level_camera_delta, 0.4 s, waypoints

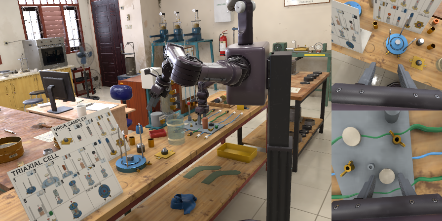R 207 729 2106, -8 99 7, 68 0 73, 50. L -97 384 1386, -46 87 19, 38 0 93, 50. Base. Camera 759, -2 28 96, 100 8 0

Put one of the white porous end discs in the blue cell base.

R501506501500500500500 L500500500 B500500500
